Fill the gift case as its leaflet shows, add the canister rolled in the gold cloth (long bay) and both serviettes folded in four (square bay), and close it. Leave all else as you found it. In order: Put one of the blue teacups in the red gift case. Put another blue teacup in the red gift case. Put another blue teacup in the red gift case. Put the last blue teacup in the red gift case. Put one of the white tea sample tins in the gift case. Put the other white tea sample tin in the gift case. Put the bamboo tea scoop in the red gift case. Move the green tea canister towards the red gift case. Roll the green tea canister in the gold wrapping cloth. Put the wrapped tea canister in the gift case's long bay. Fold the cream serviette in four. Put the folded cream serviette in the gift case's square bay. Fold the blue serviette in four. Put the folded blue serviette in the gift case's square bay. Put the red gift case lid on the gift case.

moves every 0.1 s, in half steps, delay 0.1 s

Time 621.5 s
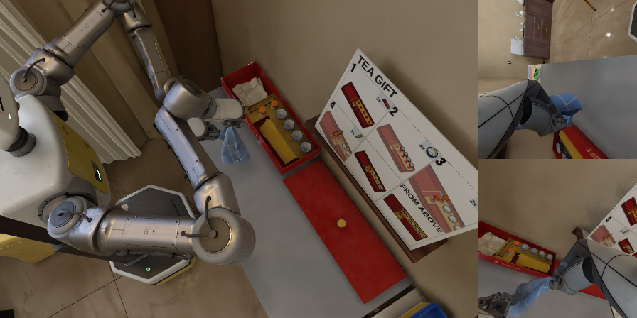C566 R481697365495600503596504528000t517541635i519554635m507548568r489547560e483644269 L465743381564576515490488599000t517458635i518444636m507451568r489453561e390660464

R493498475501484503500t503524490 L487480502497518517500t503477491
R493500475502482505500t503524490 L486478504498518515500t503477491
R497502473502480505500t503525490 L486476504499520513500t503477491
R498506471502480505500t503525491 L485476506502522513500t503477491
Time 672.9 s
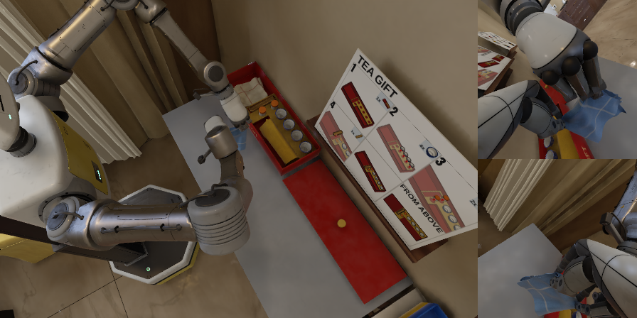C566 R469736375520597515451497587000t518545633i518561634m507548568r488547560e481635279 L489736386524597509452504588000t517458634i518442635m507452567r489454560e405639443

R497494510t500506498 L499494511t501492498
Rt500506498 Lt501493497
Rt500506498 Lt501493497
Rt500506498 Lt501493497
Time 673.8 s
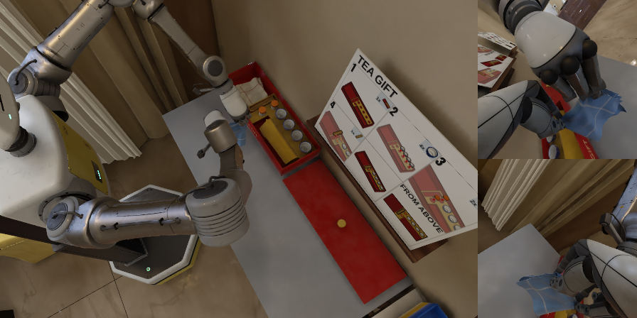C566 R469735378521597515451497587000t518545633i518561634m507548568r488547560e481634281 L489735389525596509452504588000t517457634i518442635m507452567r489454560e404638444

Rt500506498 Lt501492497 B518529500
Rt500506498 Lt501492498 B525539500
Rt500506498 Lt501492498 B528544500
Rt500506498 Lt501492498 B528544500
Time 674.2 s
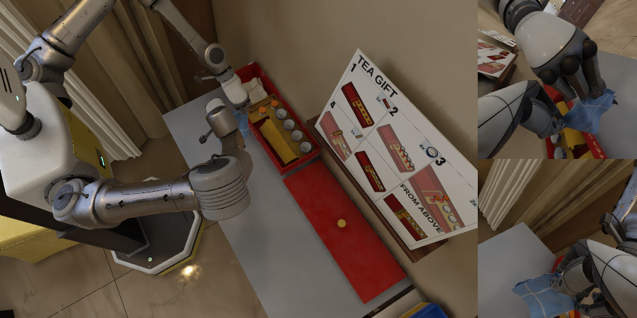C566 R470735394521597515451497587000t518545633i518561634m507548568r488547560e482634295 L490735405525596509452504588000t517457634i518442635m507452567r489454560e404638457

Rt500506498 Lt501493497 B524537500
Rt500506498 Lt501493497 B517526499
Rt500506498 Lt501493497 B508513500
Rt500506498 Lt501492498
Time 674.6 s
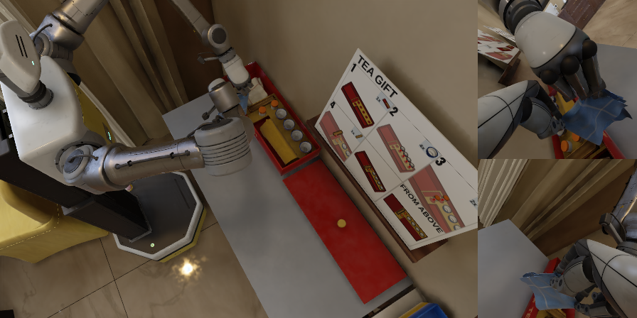C566 R471735412521597515451498587000t518545633i518561634m507548568r488547560e483634313 L491735423525597509452504588000t517458634i518442635m507452567r489454560e406638476

Rt500506498 Lt501492498
Rt500506498 Lt501492498
Rt500506498 Lt501492497
Rt500506498 Lt501492497
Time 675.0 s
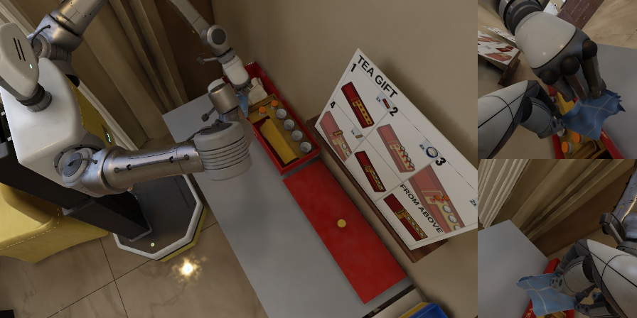C566 R471735411521597515451497587000t518545633i518561634m507548568r488547560e483634314 L490735421525596509452504588000t517457634i518442635m507452567r489454560e406638477

Rt500506498 Lt501492497
Rt500506498 Lt501492498
Rt500506498 Lt501492498
Rt500506498 Lt501492498
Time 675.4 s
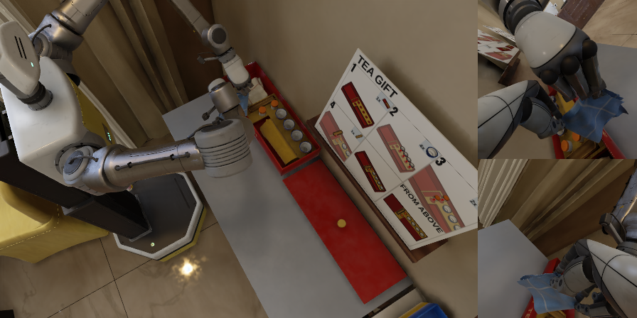C566 R471735411521597515451497587000t518545633i518561634m507548568r488547560e483634314 L490735422525597509452504588000t517457634i518442635m507452567r489454560e406638477

Rt500506498 Lt501493497
Rt500506498 Lt501493497
R499496511t500506498 L499498511t501493497
R501494523t500506498 L501494523t501492498
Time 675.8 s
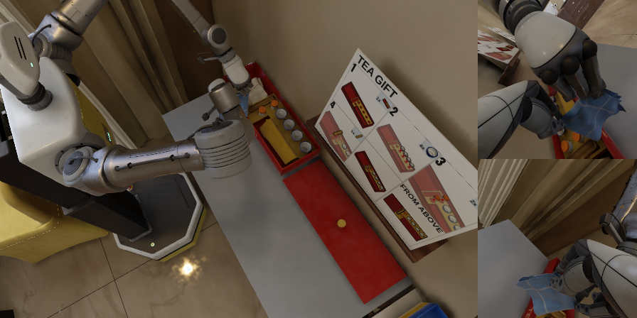C566 R471735411521597515451497587000t518545633i518561634m507548568r488547560e483634314 L491735422525597509452504588000t517458634i518442635m507452567r489454560e406638477

R502492542t500506498 L502492542t501492498
R501492556t500506498 L501492556t501492498
R501492563t500506498 L501492563t501492498
R501490563t500507498i501492498 L501492563t501492497
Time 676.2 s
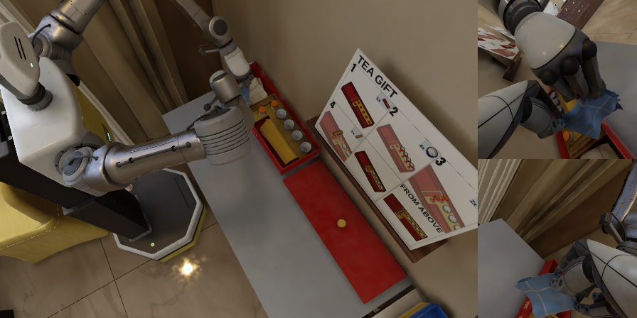C566 R472734421521597515451497587000t518545633i518561634m507548568r488547560e483634321 L491734431525596509452504588000t517457634i518442635m507452567r489454560e403638480

R501492560t500510497i501490497 L501490563t501493497
R499492559t501512495i502488495 L501492560t501493497
R499494559t502515494i503485494 L499494559t501492498
R499494559t501517493i503483493 L498494561t501492498
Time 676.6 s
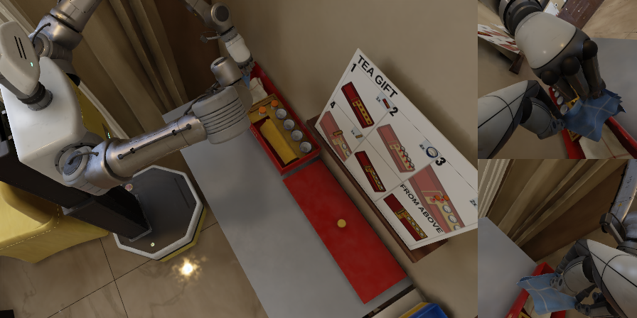C566 R473732434521597515451497587000t518545633i517561634m507548568r488547560e481634333 L492732445525596509452504588000t517458634i518442635m507452567r489454560e399639484

R496494560t502519492i503481492 L498496561502498501500t501492498
R496494560503500499500t502519492 L496496560t501492497
R496496560t502519492 L494496559t501493497
R494498559t502519492 L495496562t501493497
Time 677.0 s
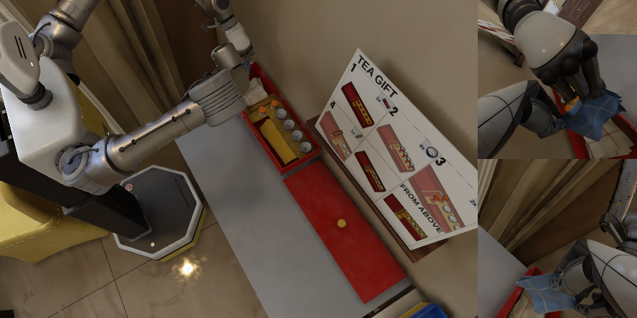C566 R473732449521597515451497587000t518545633i517561634m507548568r488547560e478636348 L492732460524597510452503588000t517458634i518442635m507452567r489454560e395641489

R492498564t502519492 L494498563t501492498
R491498569t502519492 L491500569t501492498
R492500571t502519492 L489500572t501492498e488534521
R489500572t502519492 L489500572t501492497e486544524
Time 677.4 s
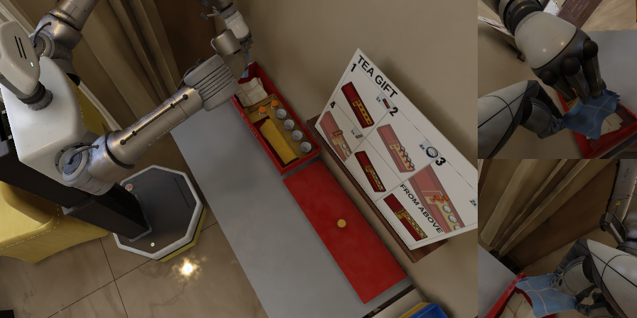C566 R472732463521597515451497587000t518545633i517561634m507548568r488547560e474638358 L491732473524597510452503588000t517457634i518442635m507452567r489454560e392643491

R489500569t502519492 L489502569t501492497e490546522
R488500562t502519492 L490502563t501492497e495536513
R489502551t502519492 L489504551t501492498e501528507
R490504538t502519492 L490504538t501492498e504524505
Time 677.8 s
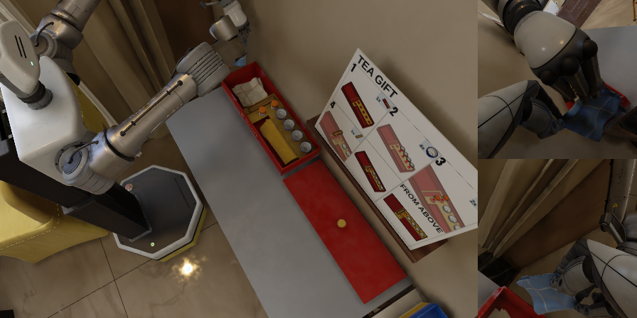C566 R469733478521597515450497587000t518545633i517561634m507548568r488547560e468643371 L489733489524597510452503588000t517458634i518442635m507452567r489454560e388650497

R491516525t502519492 L491516525t501492498e505526503
R492532514t501518493i503482493 L492530514t501493497e508532502
R496548507t501515494i503485494 L493548508t501493497e512544502
R496560503t500509497i501491497 L498560503t501493497e514548499
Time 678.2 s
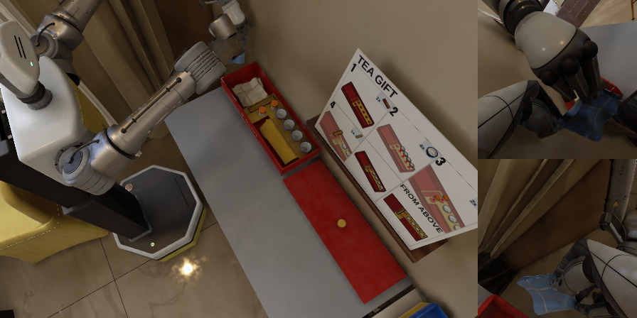C566 R468738483521597515451497587000t518545633i517561634m507548568r488547560e465648377 L487738494524597510452503588000t517457634i518442635m507452567r489454560e388654498

R504554489t500507498i501493498 L504554489t501492498
R511536472t500507498 L511536472t501492498
R522522453t500508497 L522522453t501492498
R532520440t500508497i501492497 L530518439t501492498
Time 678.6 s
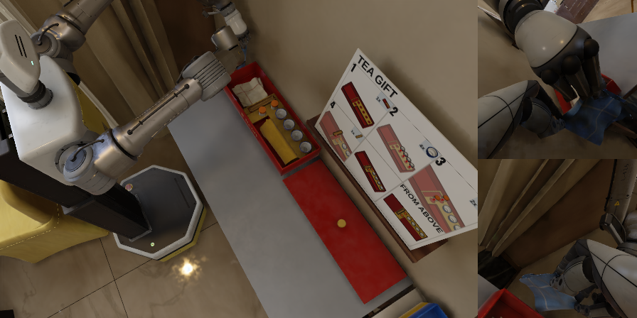C566 R470748481521597516451497587000t518545634i517561635m507548568r488547560e467657377 L489749491524597510452503588000t517457634i518442635m507452567r489454560e390661498

R533522438502498501500t500508497 L532520435502500501500t501492497
R530526443505498503500t500508497 L530524443505498503500t501493497
R528528447507498504500t500508497 L527528448510498503500t501493497
R526528450506498506500t500508497 L526528450511496504500t501492497i501509497
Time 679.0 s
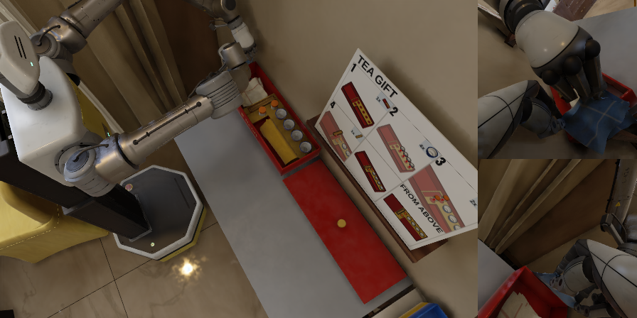C566 R476754468520596519450494586000t518545634i517561635m507548568r488547560e476661365 L496754479522597512451500587000t517458634i518442635m507452567r489454560e397664493

R522524457506498506500t500508497 L519522458509496505500t501491498
R516520468505498503500t500508497 L513516468507498504500t501489497i502510496
R508510482503498502500t500508497 L506510481t500492498i501507498
R499502493t500508497 Lt500492497i501508497
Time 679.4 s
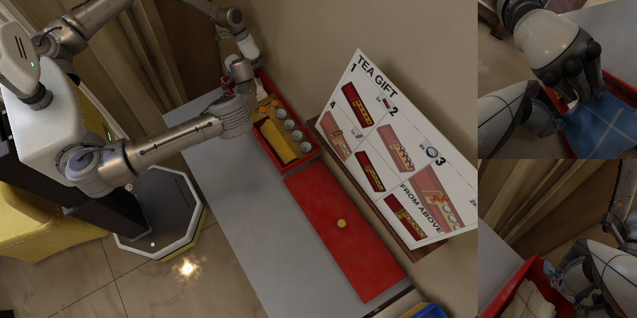C566 R481759461517596523449489585000t518545633i517561635m507548568r488547560e482669354 L500759472519596519450493586000t517457634i518442635m507452567r489454560e405664486

Rt500508498 Lt501492497
R498498499t500508498 Lt500492497
Rt500508497 Lt501492497
Rt500508497 Lt500492497
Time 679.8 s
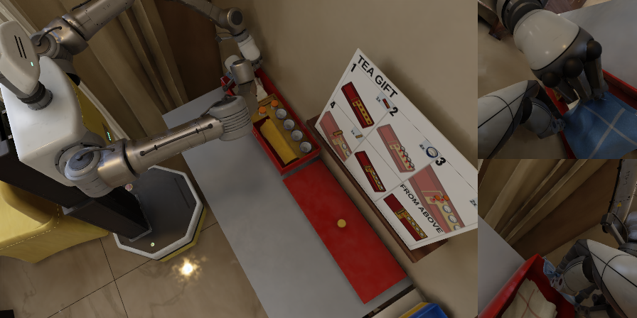C566 R481759461516596523449488585000t518545634i517561635m507548568r488547560e483670353 L500759471519596519450493586000t517458634i518442635m507452567r489454560e405665486

Rt500508497 Lt500492497
R499498497t500508497 L497496496t500491498
Rt500508497 Lt500491498
Rt500508497 Lt500491498
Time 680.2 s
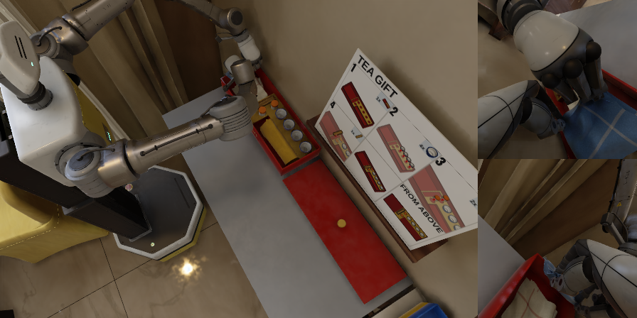C566 R481759460516596523449488585000t518545634i517561635m507548568r488547560e483670353 L500759471519596519450493586000t517458634i518442635m507452567r489454560e405664486

Rt500508497 L499498497t501492497
R499498497t500508497 Lt501492497
Rt500508497 Lt501492497
Rt500508497 Lt501492497
Rt500508497 Lt501492497
Rt500508498 Lt500492497
Rt500508498 Lt500492497
Rt500508497 Lt500492498
Rt500508497 Lt500492498
Rt500508497
Rt500508497 Lt501492497
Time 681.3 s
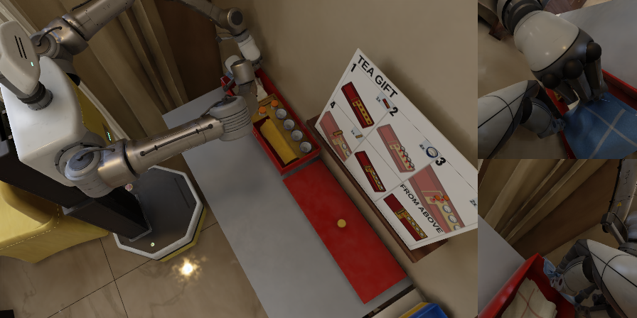C566 R481759460516596523449488585000t518545634i517561635m507548568r488547560e483670353 L500759471519596519450493586000t517458634i518442635m507452567r489454560e406664485

Rt500508497 Lt501492497
Rt500508497 Lt501492497
Rt500508497 Lt500492497
Rt500508497 Lt500492497
Rt500508497 Lt500492498
Rt500508497 Lt500492498
Rt500508497
Rt500508497 Lt501492497
Rt500508497 Lt501492497
Rt500508498 Lt501492497
Rt500508498 Lt500492497
Rt500508497 Lt500492497
Rt500508497 Lt500492498
Rt500508497 Lt500492498
Rt500508497
Rt500508497 Lt501492497
R501500494t500508497 L500500496t501492497
R504504489502500501500t500508497 L503504490502500501500t501492497
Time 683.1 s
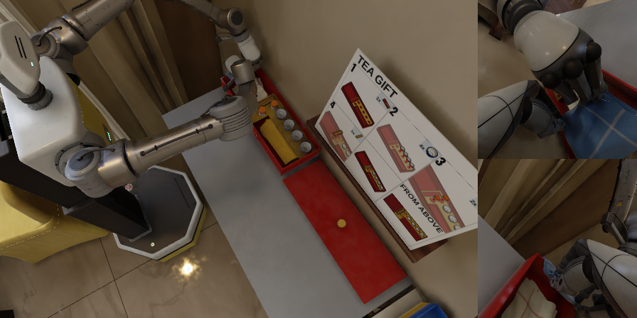C566 R481759460516596523449488585000t518545634i517561635m507548568r488547560e483671353 L500759471519596519450493586000t517458634i518442635m507452567r489454560e406665485

R506510481503500502500t500508497 L505508482503500502500t500492497
R509514475503500502500t500508497 L509512475506498501500t500492498
R512514475504498500500t500508497 L513516473506498501500t500492498
R513516473504498500500t500508497 L512514475505498503500
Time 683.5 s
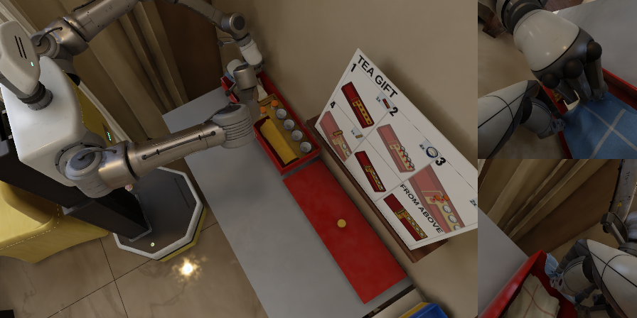C566 R483762457515596525449486585000t518545633i517561635m507548568r488547560e485674349 L502762468518596522449490585000t517458634i518442635m507452567r489454560e408665483

R512516475505498503500t500508497 L512514475505500503500t501492497
R509516475t500508497 L512514475506498501500t501492497
R511516476503500502500t500508498 L510516474t501492497
R511516476503500502500t500508498 L509516475503500502500t500492497
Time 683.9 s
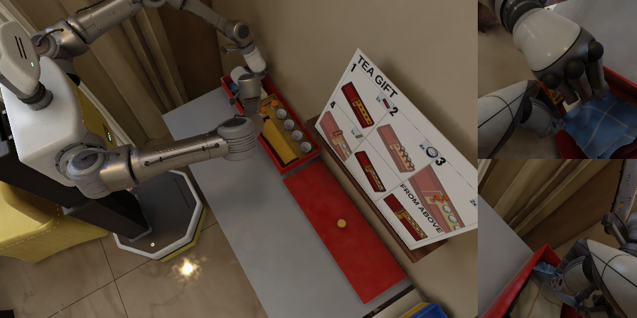C566 R486765452514595528448483584000t518545633i517561635m507548568r488547560e486680342 L505766462516595525448486584000t517458634i518442635m507452567r489454560e413666477

R512518475503500502500t500508497 L508516477503500502500t500492497e521532475
R511516476503498502500t500508497 L510516474t500492497e516534479
R509518475t500508497 L511516476502498501500t500492498
R511514476502500501500t500508497 L511514476t500492498e515534477
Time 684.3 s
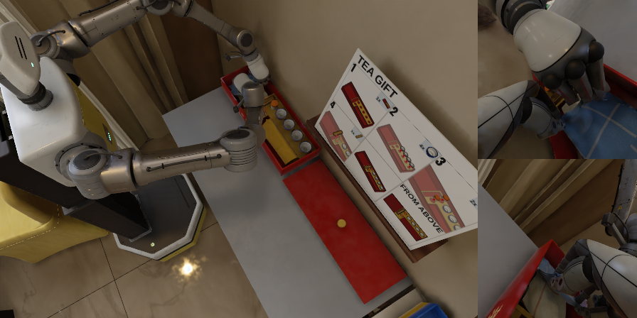C566 R489769447512594530447480583000t518545634i517561635m507548568r488547560e487685337 L508769458514595527448484584000t517458634i518442635m507452567r489454560e416670473

R511516476502500501500t500508497 L508516477e514536480
R511516476502500501500t500508497 L510514478501500498500t501492497e514534480
R509514480t500508497 L508514482t501492497
R506510485502500501500t500508497 L504510484t501492497
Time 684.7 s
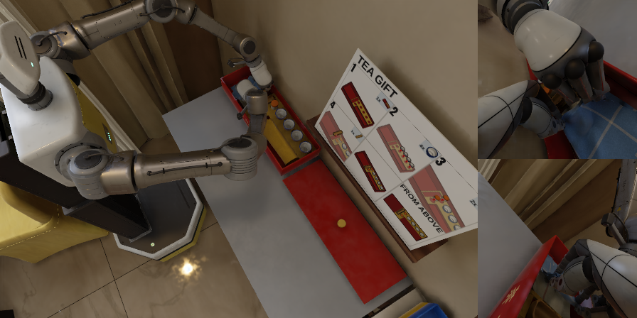C566 R491773442511594531448479582000t518545634i517561635m507548568r488547560e488689332 L511773453514595528448483584000t517458634i518442635m507452567r489454560e419675469

R502504492t500508497 L500504491t500492497
Rt500508497 Lt500492498
Rt500508497 Lt500492498
Rt500508497 Lt500492498
Rt500508497 Lt501492497
Rt500508497 Lt501492497
